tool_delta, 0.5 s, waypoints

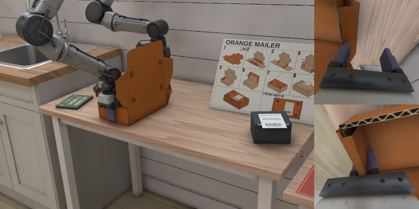R -208 590 1402, 0 100 0, 61 0 79, 12. L -13 472 1652, 1 100 1, 61 -1 79, 74. Base. Camera 1395, -2 36 93, 100 6 0

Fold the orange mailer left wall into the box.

R500500504501500500500 L501421544501501500501 B500500500
